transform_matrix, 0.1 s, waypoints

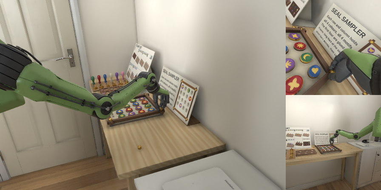R 721 -204 45, 0 0 -100, 99 -12 0, 11, tips 15 32 124, 24 57 125, 6 59 126, -10 40 66. Base. Camera -127 -817 561, 70 60 -39, 63 -77 -7
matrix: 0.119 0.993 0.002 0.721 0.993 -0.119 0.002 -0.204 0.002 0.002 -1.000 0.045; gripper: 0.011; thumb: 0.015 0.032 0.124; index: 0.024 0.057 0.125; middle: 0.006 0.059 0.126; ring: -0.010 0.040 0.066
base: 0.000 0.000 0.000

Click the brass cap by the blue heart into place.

matrix: 0.123 0.992 0.002 0.721 0.992 -0.123 -0.005 -0.204 -0.005 0.002 -1.000 0.045; gripper: 0.000; thumb: 0.015 0.038 0.123; index: 0.023 0.054 0.125; middle: 0.006 0.056 0.124
base: 0.000 0.000 -0.001
